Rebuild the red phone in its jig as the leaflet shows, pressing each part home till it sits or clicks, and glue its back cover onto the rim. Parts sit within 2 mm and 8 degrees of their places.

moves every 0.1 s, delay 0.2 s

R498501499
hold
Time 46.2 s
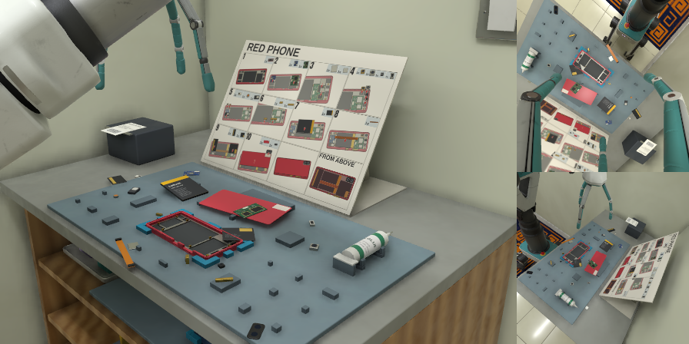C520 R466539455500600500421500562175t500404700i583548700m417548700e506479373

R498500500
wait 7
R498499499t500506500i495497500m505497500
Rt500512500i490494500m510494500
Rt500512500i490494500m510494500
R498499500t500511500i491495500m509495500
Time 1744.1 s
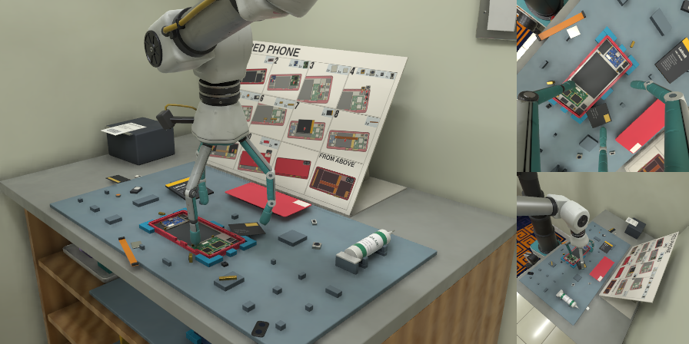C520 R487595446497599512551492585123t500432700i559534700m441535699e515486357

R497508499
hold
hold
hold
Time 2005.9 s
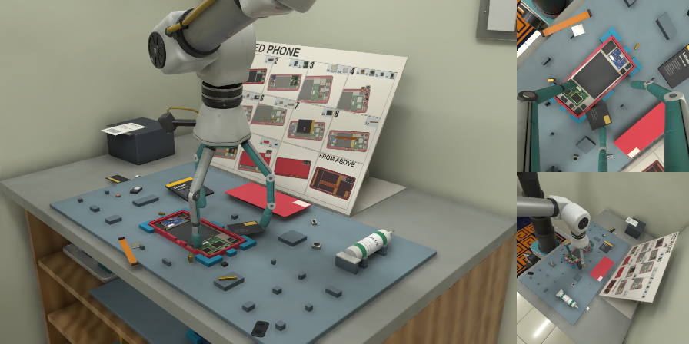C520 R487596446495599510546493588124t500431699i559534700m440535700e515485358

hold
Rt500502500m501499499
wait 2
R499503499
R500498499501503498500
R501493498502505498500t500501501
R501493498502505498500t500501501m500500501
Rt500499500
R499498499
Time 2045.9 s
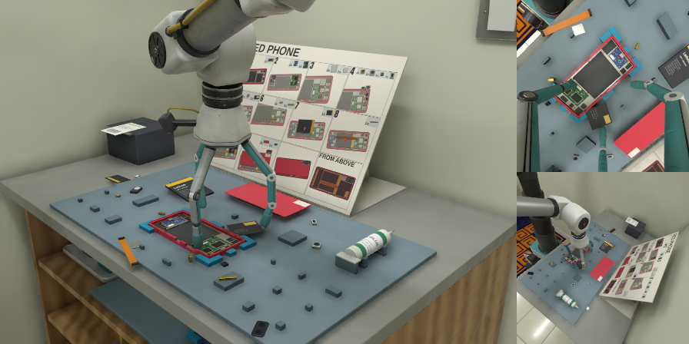C520 R487596446496599510546493588124t500432699i559534700m441534699e515484358

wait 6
R498503498
R499499498502503498500t500500501
R501494497502506498500
R501493497
hold
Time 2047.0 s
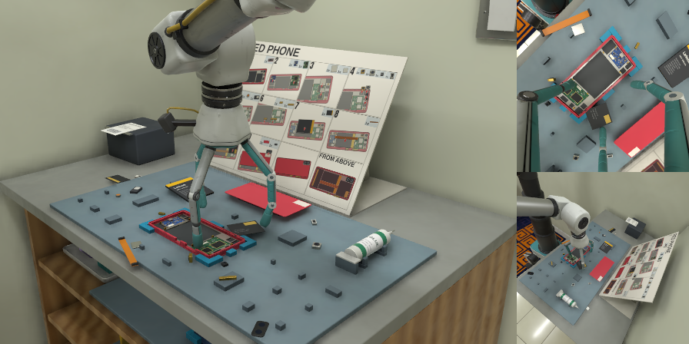C520 R488595446496599511547492588124t500432700i559534700m441534699e515484358

hold
R498501500t500500499
R498505500
R498509500500500501500
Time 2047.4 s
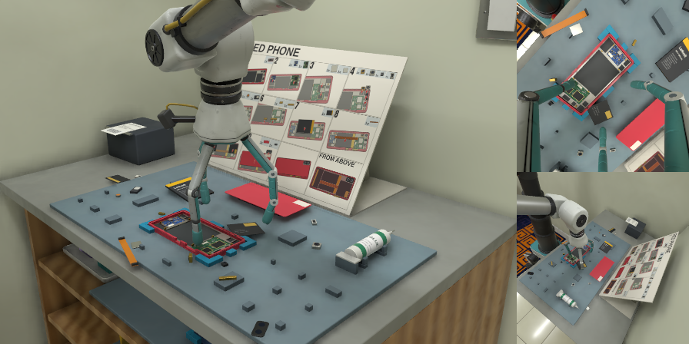C520 R488594445498599512550491586124t500431700i559534700m441534699e515484356

R497509501500497501500
R496507501499495500500
R496505501500495500500
R497505500500497499500t500501501
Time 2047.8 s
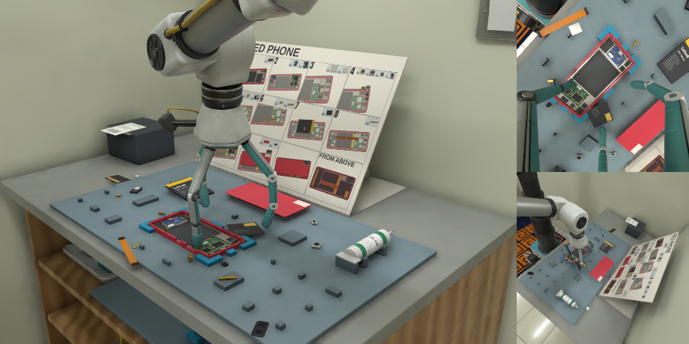C520 R488596446497599512549491587124t500431699i559534700m441534699e515485357

hold
hold
hold
hold
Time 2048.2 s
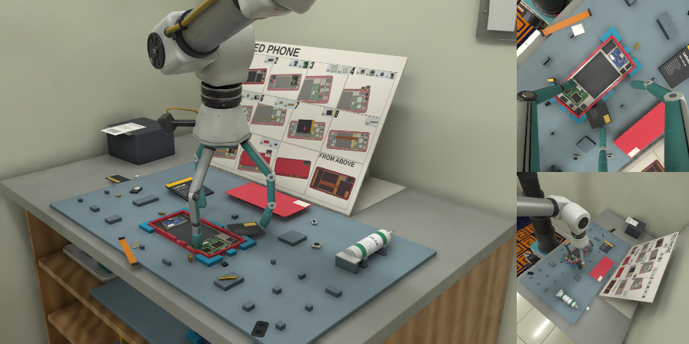C520 R487596446496599510546493588124t500431699i559534700m441534699e515485358

Rt500501501
hold
hold
hold
hold
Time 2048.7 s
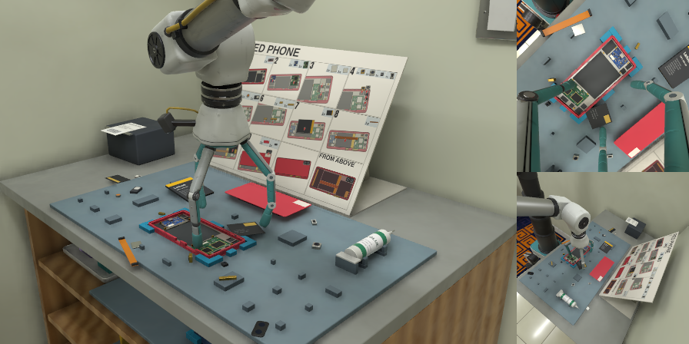C520 R487596446496599510546493588124t500432700i559534700m441534699e515485358

hold
hold
hold
hold
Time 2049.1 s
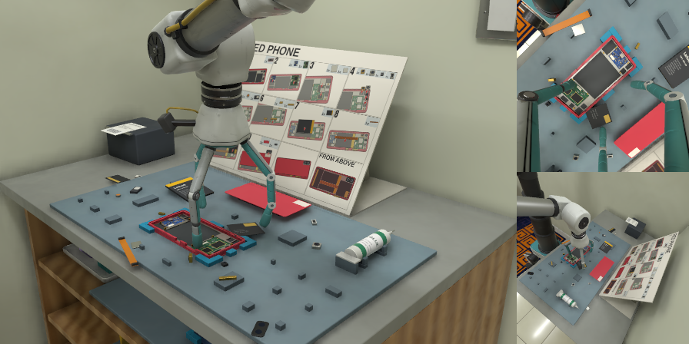C520 R487596446496599510546493588124t500432700i559534700m441534699e515485359

Rt500501500
hold
hold
hold
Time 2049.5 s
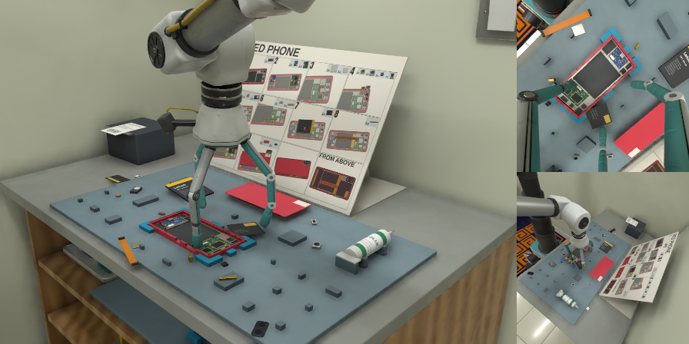C520 R487596446496599510546493588124t500432699i559534700m441534699e515485359

hold
hold
R499503499
R500498498502503499500t500501501
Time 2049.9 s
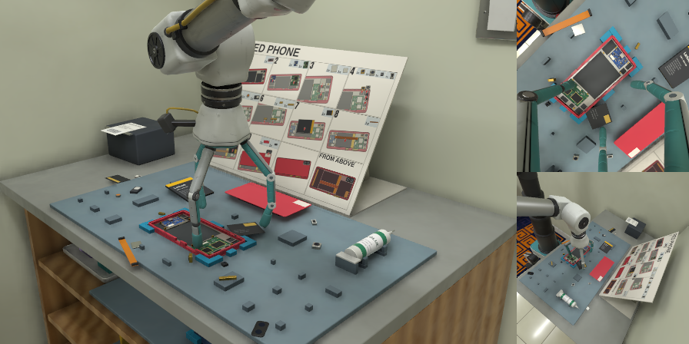C520 R487596446496599510546493588124t500432699i559534700m441534699e515485358

R501494497502505498500
R501493497502505498500
hold
Rt500499500
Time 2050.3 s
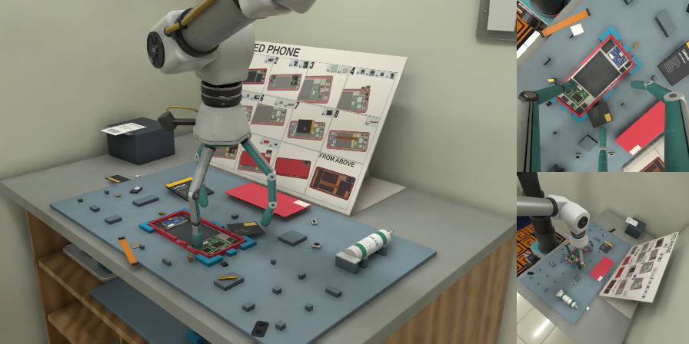C520 R488595445497599511549492587123t500432700i559534700m441534699e515485357

hold
R499505500t500499499
R498509500500500501500
R497510501500497501500
R496507502500495501500e500500509
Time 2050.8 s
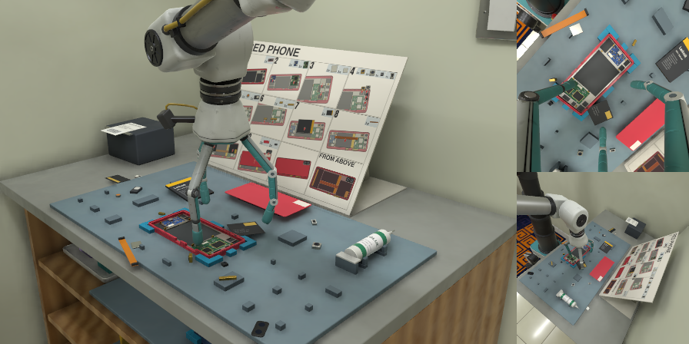C520 R488594445498599512550491586124t500432700i559534700m441534699e515485356

R496505501500495500500
Rt500501501
hold
hold
